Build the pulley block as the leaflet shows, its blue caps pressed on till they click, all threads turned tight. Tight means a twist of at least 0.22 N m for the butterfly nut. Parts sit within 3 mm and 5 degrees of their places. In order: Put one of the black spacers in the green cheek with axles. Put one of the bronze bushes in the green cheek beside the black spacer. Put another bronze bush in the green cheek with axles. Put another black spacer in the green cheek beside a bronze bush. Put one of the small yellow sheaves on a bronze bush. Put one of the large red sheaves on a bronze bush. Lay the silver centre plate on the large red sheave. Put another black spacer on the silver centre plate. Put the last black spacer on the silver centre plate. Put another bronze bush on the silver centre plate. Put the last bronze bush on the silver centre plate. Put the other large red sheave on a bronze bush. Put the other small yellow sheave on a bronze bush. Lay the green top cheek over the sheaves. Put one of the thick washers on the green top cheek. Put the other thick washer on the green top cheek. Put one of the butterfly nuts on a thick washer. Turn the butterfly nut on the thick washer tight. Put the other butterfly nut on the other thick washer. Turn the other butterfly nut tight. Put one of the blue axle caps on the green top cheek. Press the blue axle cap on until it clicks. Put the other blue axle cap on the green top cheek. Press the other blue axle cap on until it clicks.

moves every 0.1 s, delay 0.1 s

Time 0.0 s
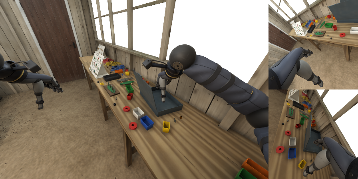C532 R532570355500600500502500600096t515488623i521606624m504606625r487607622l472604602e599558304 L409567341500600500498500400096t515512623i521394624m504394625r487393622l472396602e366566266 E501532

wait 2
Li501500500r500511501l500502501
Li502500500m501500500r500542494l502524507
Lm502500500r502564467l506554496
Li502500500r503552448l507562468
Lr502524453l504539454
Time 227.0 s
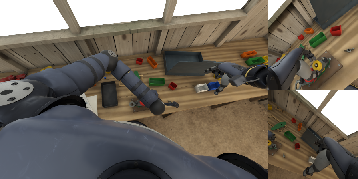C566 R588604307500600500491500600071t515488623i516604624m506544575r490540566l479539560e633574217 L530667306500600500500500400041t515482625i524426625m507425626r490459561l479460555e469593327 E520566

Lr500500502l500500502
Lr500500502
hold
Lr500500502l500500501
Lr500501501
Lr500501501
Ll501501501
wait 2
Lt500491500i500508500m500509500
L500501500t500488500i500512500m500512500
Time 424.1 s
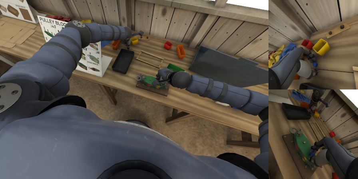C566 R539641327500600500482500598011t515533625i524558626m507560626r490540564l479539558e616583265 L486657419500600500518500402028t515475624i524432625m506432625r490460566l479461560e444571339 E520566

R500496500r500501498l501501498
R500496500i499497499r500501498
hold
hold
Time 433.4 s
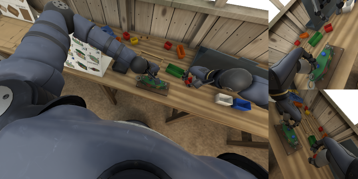C566 R569620315500600500482500598024t515528625i524567626m507566625r490540566l479539560e634563236 L526637332500600500424500435000t515459624i523450625m507449625r490460563l479461557e437556341 E520566

L499503500
L499504500r500500499
L499506499
L499507499
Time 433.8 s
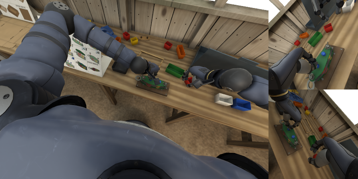C566 R569620315500600500482500598024t515528625i524567626m507566625r490540566l479539560e634563237 L526638332500600500424500435000t515459624i523450625m507450624r490459561l478460555e437557341 E520566

L499509499i500506498
L499512499
L499513499
L499514499
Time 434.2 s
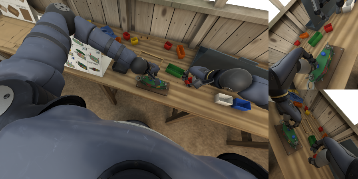C566 R570620315500600500482500598024t515528625i524567626m507566625r490540566l479539560e634563237 L526639332500600501424501435000t515460625i525452625m506451623r490459561l478460555e438558342 E520566

hold
L498513499
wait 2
L498508499
L498503499t501497498i499499500m500497502r500500501
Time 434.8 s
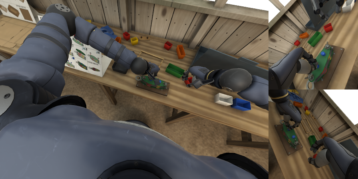C566 R570620315500600500482500598024t515528625i524567626m507566625r490540566l479539560e634563237 L527639332501600501424501435000t515460625i525453624m506452623r490459561l478460555e438558342 E520566

L498501499t500504499i500493501m500491502r500500502l500500502
L498500499t500509500i500487501m501487502r500501505l500500503
L498502499t500510501i501485501m500486502l500500502e501499500
L499505499i499489500m500487502r500500502l500500502e502501500
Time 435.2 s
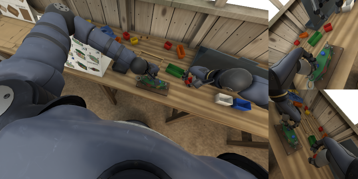C566 R569620315500600500482500598024t515528625i524567626m507566625r490540566l479539560e634563236 L526638331500600500424500435001t515463624i524447625m506447623r490460563l478460557e436558341 E520566

L500507500t500503500i499495500m500489503r500500501e501503500
L500509501i499499500m500488504
Lm500487505l501501501
L500507500i500501500m500485507
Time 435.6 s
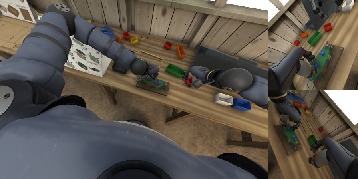C566 R570620315500600500482500598024t515528625i524567626m507566625r490540566l479539560e634563237 L526639332500600501424501435015t515469624i524436626m506443621r490460566l478460559e437558341 E520566

Lm501484508
Lm501483509
Lm501481509
Lm501480510
Lm501478510
Lm501477510
